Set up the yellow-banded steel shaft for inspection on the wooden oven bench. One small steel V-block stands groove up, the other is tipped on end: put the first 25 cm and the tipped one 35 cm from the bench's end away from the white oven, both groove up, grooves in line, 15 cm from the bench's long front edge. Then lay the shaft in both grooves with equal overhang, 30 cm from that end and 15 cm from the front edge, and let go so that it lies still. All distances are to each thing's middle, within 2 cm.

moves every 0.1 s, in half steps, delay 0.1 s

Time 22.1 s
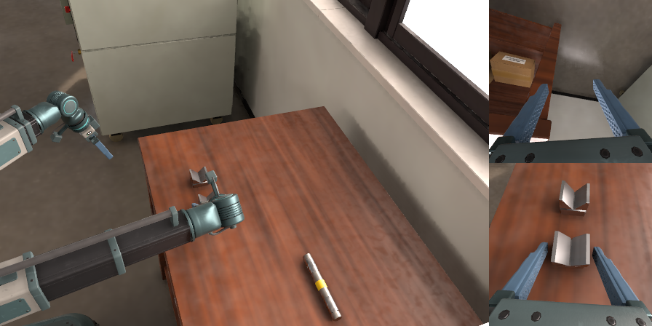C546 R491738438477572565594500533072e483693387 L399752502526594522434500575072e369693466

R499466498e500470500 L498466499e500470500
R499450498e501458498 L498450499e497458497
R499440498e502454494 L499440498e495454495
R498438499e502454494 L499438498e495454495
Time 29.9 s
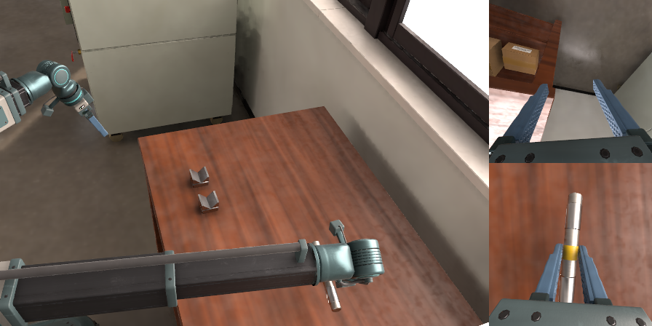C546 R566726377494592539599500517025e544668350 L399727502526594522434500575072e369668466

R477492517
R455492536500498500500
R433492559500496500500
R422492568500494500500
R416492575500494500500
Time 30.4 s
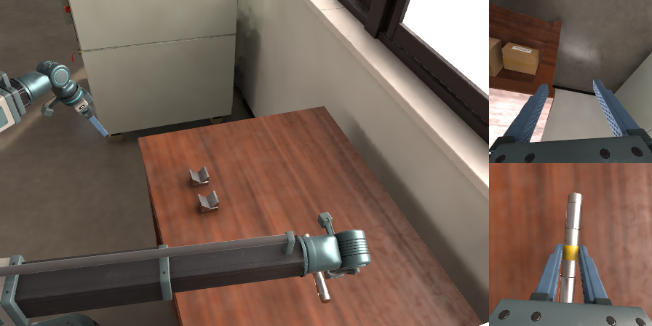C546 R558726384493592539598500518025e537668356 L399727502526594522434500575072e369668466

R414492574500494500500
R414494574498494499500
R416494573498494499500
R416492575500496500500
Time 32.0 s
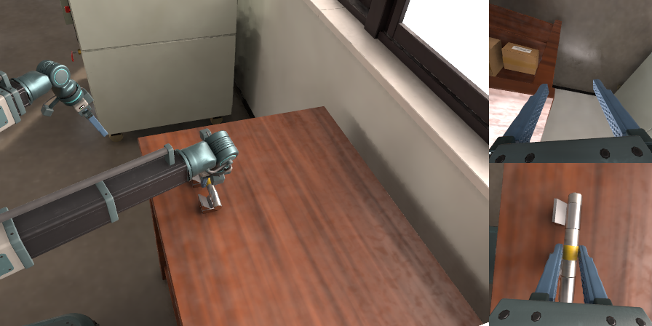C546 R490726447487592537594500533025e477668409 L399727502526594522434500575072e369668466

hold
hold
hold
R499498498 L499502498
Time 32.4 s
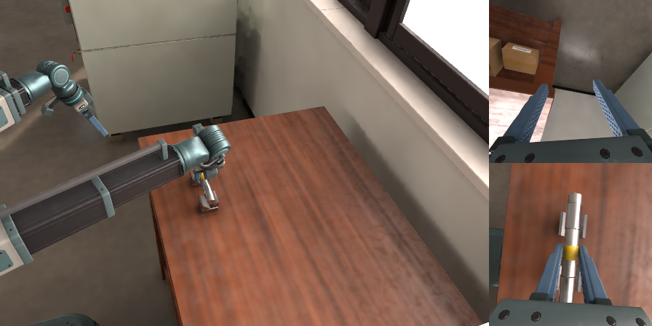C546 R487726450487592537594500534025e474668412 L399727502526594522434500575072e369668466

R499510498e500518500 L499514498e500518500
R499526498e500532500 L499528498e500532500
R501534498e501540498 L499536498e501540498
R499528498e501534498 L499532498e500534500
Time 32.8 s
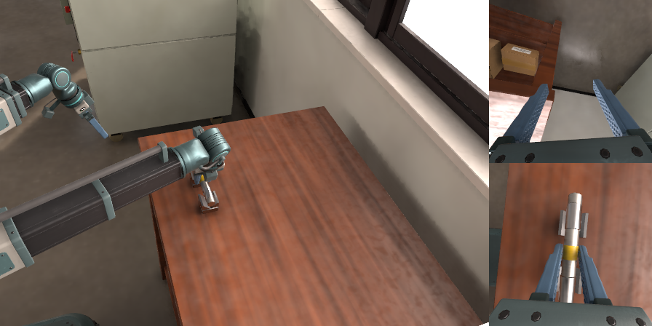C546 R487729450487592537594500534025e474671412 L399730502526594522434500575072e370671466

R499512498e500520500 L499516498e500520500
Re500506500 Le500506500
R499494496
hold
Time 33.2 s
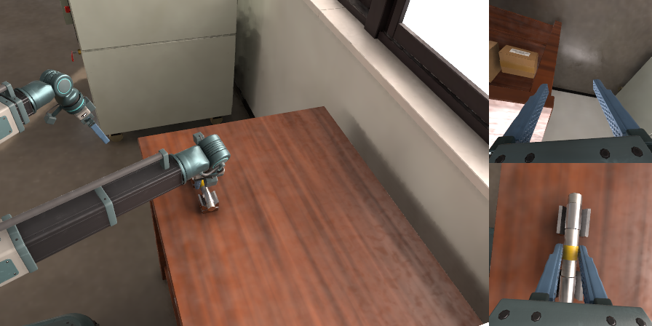C546 R487733450487592537594500534025e474675412 L399734502526594522434500575072e370675466

hold
R498498499500500500525
hold
hold
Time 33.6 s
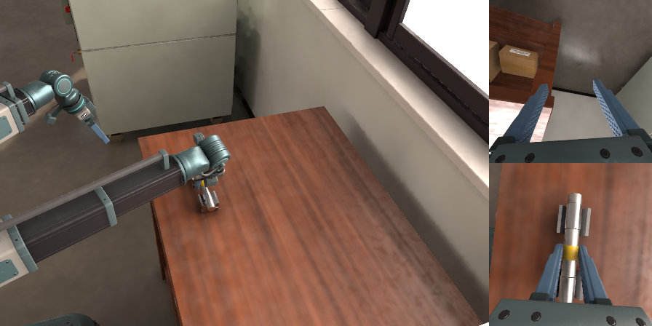C546 R487733450487592537594500534025e475675412 L399735502526594522434500575072e370675466

hold
hold
hold
hold
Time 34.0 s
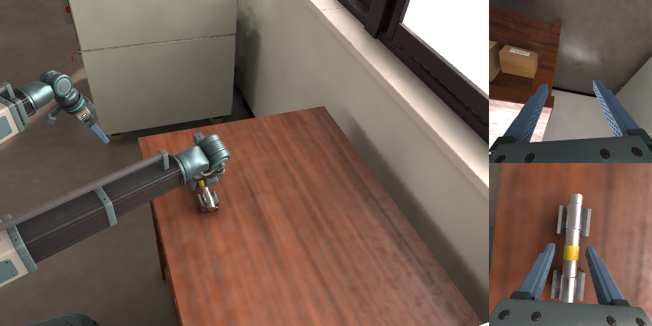C546 R487733450487592537594500534050e475675412 L399735502526594522434500575072e370675466

hold
hold
hold
R499496496
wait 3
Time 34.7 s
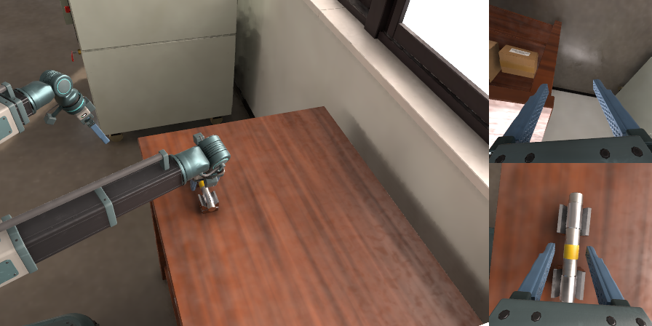C546 R487733450487592537594500534050e475676412 L399735502526594522434500575072e370676466

R499494498 L498494499
R499484498e499486502 L498484499e500486500
R499470498e499472502 L499468498e500472500
R499454498e500460500 L499454498e499460498
R499442498e501454496 L499442498e497454495
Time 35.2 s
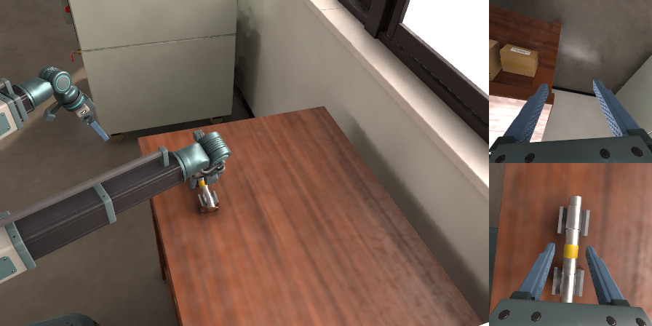C546 R487730450487592537594500534050e475673412 L399731502526594522434500575072e369673466

R499436498e502454492 L499436498e493454494
R498438499e501454496 L499438498e495454495
R498440499e500454500 L499440498e499454498
R500442500e500454500 L500442500e500454500
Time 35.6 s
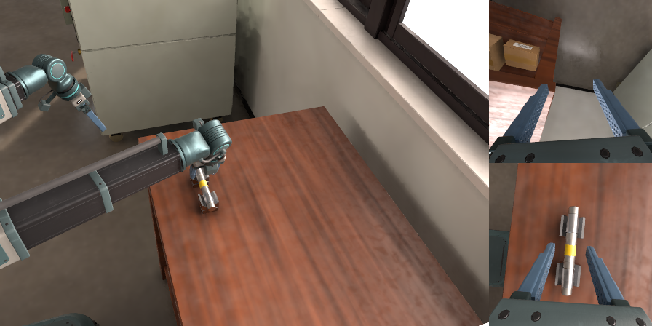C546 R487719450486591539594500534050e475663411 L399720502527593523434500575072e369663465

R499442498e500454500 L499442498e500454500
R499442498e498454499 L499442498e501454498
R499446498e498454501 L499444498e500454500
R499456498e498454508 L498454499e505454505
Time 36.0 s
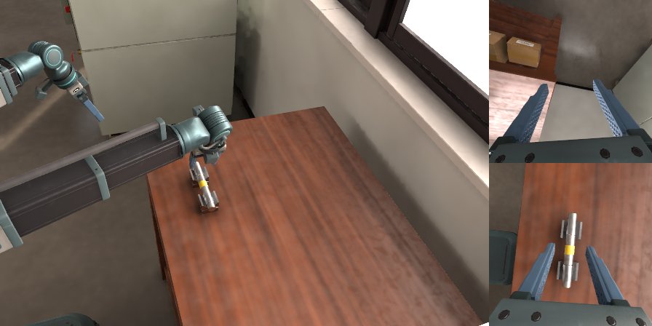C546 R487709450486591539594500534050e475653411 L399710502527593523434500575072e369653465

R499472498e497472505 L498470499e505472503
L499488498
hold
hold
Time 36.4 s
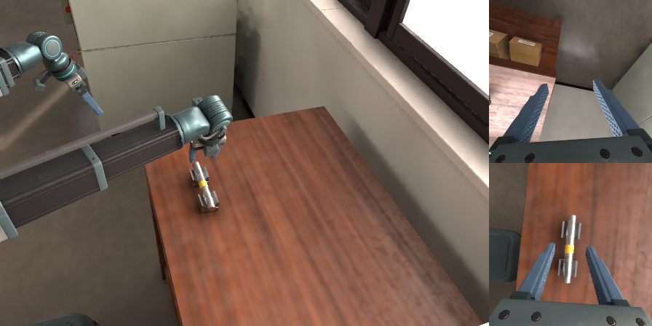C546 R487704450487592537594500534050e475647412 L399706502526594522434500575072e370647466

hold
hold
hold
hold
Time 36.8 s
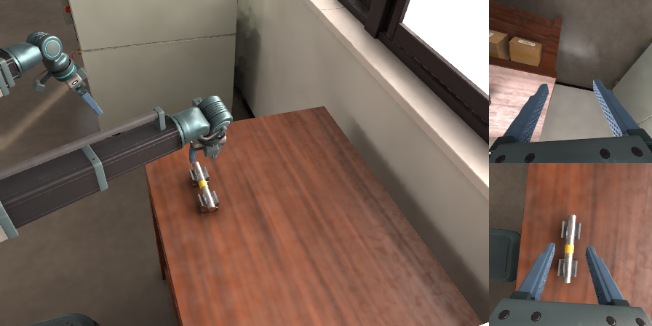C546 R487705450487592537594500534050e475647412 L399706502526594522434500575072e370647466

hold
hold
hold
hold
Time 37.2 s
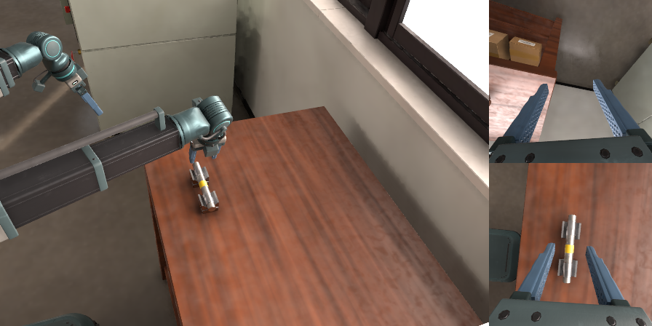C546 R487705450487592537594500534050e475647412 L399706502526594522434500575072e369647466

done
